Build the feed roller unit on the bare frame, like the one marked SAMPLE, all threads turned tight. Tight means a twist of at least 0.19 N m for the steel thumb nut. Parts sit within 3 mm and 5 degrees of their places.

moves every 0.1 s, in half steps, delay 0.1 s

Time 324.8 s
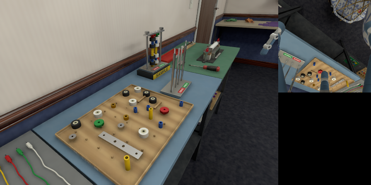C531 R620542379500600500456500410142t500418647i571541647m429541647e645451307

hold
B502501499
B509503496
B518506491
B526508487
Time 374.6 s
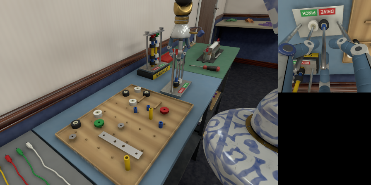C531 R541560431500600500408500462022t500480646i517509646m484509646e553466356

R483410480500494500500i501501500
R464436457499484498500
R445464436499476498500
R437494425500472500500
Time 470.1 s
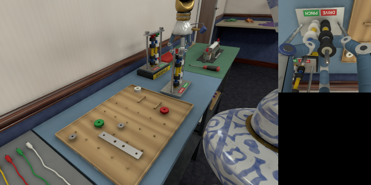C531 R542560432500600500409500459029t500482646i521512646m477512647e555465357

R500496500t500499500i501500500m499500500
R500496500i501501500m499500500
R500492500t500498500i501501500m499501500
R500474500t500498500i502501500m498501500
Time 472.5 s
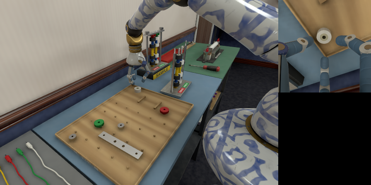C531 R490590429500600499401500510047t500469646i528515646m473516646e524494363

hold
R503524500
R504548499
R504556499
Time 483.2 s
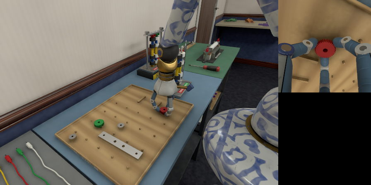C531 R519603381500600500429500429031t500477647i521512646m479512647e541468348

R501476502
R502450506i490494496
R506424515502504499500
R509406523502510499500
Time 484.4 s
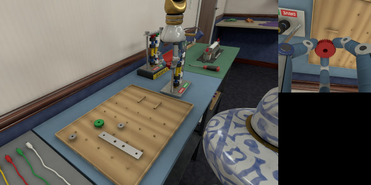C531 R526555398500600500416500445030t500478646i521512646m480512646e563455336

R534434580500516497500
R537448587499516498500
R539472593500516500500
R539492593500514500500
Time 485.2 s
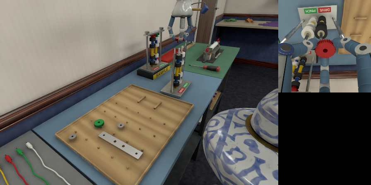C531 R541541430500600499408500461030t500478646i521512646m480512646e558462353

R501500502
hold
R500502500
R500514500
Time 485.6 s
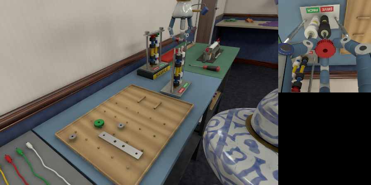C531 R541542431500600500408500461030t500478646i521512646m480512646e557462353

R500528500
R500530500
R500524500
R500526500
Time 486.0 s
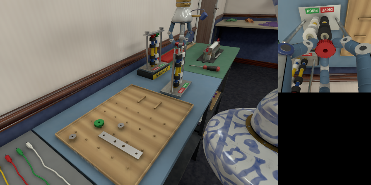C531 R541547431500600500408500461030t500478646i521512646m480512646e556463354

R500532500
R500534500
R500530500
R500516500
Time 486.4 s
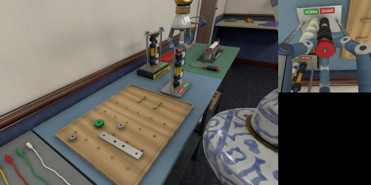C531 R541553431500600500408500461030t500478646i521512646m480512646e555464356

hold
R500500500
hold
Rt500506498i492496497m507496497
Rt500502499i497498499m503499499
Rt500499500i501500500m499500500
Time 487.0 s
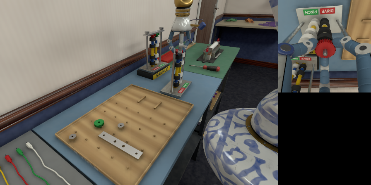C531 R541556431500600500408500461030t500478646i521512646m480512646e555465356

Rt500499500i501501500m499501500
Rt500498500i501501500m498501500
Rt500498500i502501500m498501500
Rt500494500i505503500m495503500
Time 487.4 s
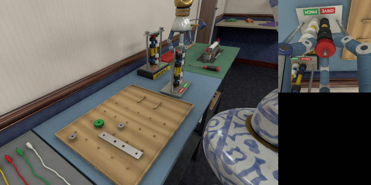C531 R541556431500600500408500461035t500475647i523513646m478513646e555465356

Rt500494500
Ri503502500
Rt500498500m498501500
R500496500
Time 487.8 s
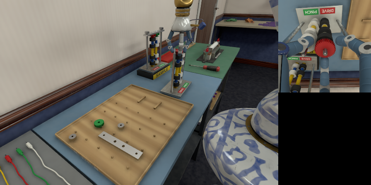C531 R541556431500600500408500461045t500470647i527515646m474515646e555465356

R500476500
R498454497
R485436486
R467430475500498500500
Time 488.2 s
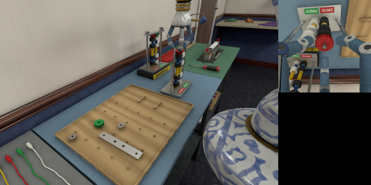C531 R541551431500600500408500461047t500469647i527516646m473516646e556464355

R444452454500496500500
R427482442500494500500
R419504438500494500500
R418516436500494500500
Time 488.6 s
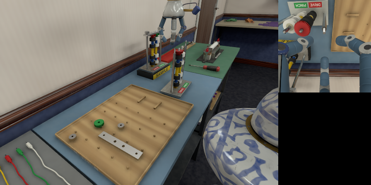C531 R530541423500600501409500459047t500469647i527516646m473516646e557460347

R421526436497492500500
R424532437498492501500
R423538440500494500500e470506480
R423540440500494500500e466510480
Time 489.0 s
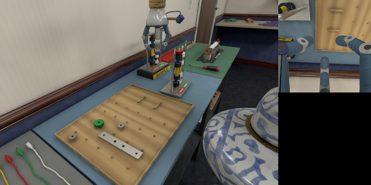C531 R510547408500600500411500454047t500469647i527516646m473516646e553460342

R425542441498494501500e465514486
R427544442498494501500
R427546442500494500500
R427550442501494502500
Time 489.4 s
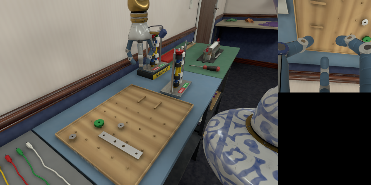C531 R493556395501600500413501450047t500469647i527516646m473516646e545463339

R429552443500492503500
R431552444498492501500
R431552444500494500500
R430554445501494502500
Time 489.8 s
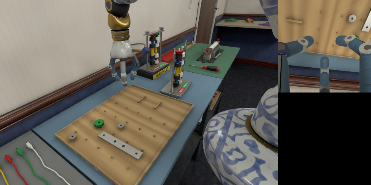C531 R477568383501600500416501445047t500469647i527516646m473516646e535468337

R433556445500494503500
R434558447498494501500
R435560449500494500500
R440558452501494502500e451548481
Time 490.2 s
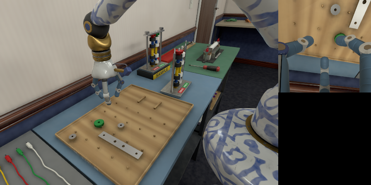C531 R462580371501600500419501441047t500469647i527516646m473516646e524477335

R454550462e463540483
R469538475e476530491
R485520489
hold
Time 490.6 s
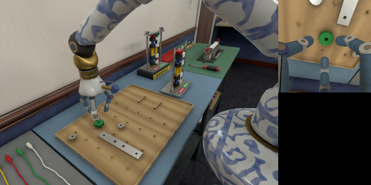C531 R453591364501600500420501440047t500469647i527516646m473516646e516486332

hold
hold
hold
hold
R498524501
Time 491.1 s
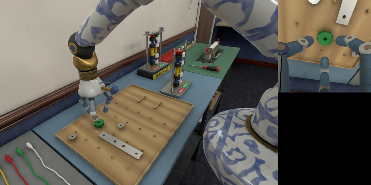C531 R453591364500600500420500440047t500469647i527516646m473516646e516486332

R496548501
R496556501
R500550500
R501530502
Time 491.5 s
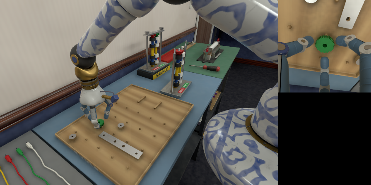C531 R452600364500600500420501440047t500469647i527516646m473516646e513491333

R500510500
hold
hold
Rt500503500i498499500m502499500
Rt500505500i496498500m504498500
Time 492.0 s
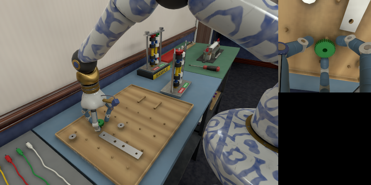C531 R452603364500600500420500440047t500469647i527516646m473516646e512493334

Rt500505500i496498500
Rt500505500i496498500m504498500
Rt500505500i496498500m504498500
Rt500505500i496498500m504498500
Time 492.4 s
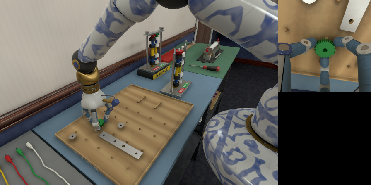C531 R452603364500600500420500440037t500475647i523514646m477514646e512493334

Rt500501500i500499500m504497500
Rt500502499i497498499m502498499
Rt500506498i493495497m506496497
Rt500507497i491495496m507496496
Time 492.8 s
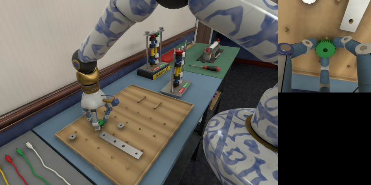C531 R452603364500600500420500440033t500477647i522513647m479512647e512493334

R501496502m507496497
R505478504
R513456511
R533440528
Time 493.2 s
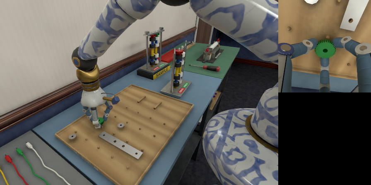C531 R452601365500600500420500440031t500478646i521512646m480512646e512492334

R552432544
R563430553
R566432553499498498500t500507497i491495496m508495496e548448512
R567432555t500508497i490494496m509494496
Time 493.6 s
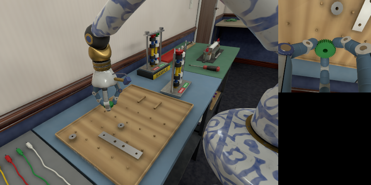C531 R464585374500600500420500440031t500478646i521512646m479512646e521480336

R567434555499498498500t500509497i489494496m510494496
R568436559
R568438559500498500500
R570440558
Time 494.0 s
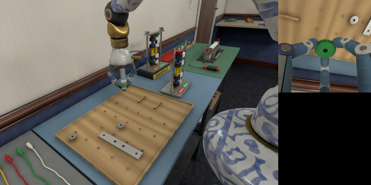C531 R479571386499600500421499439031t500478646i521512646m480512646e533470339

R573442558500498497500
R571444560
R569446561
R572448561500498500500
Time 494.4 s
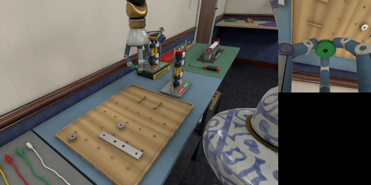C531 R495558398500600500422500438031t500478646i521512646m480512646e544464342

R575448562
R576452563
R575456564500498497500
R576460566e517500517
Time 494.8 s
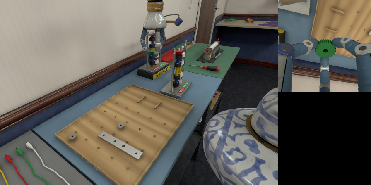C531 R512547412499600500423500437031t500478646i521512646m480512646e552461345

R577464565500498500500e514502519
R580470565
R583478568
R580490568
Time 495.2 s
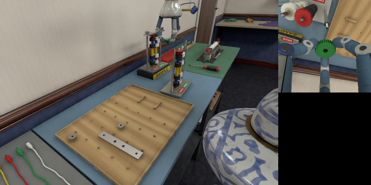C531 R530540426500600500424499436031t500478646i521512646m480512646e556461349

R577500565502498499500
R562510551
R543516535
R521512519
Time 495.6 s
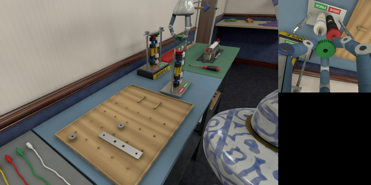C531 R545541438500600500424500435031t500478646i521512646m480512646e559464358

hold
hold
hold
hold
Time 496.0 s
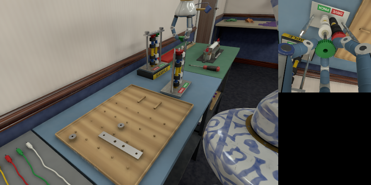C531 R546542439500600500424500435031t500478646i521512646m480512646e560465360

R502516499
R502532499
R500532500
R500524500
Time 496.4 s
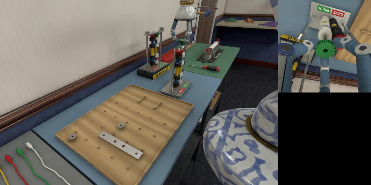C531 R547546439500600500424500435031t500478646i521512646m480512646e559465360

R500524500
R499526498
R499518498
hold
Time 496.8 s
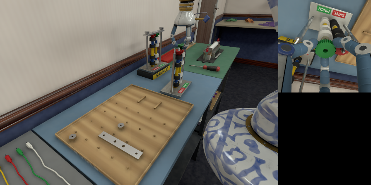C531 R547552439500600500424500435031t500478646i521512646m480512646e559466361

R500500500
hold
Rt500508496m509494496
Rt500498501i497499500m501498501
Rt500478506i514508504m483509505
Rt500455504i535520504m467519506
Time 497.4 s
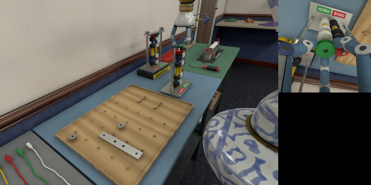C531 R547552439500600500424500435032t500477647i521513647m479512646e559466361

Rt500453499i542524501m461523501
Rt500465495i536520496m469518496
Rt500482496m479513494
Rt500492498m488507496
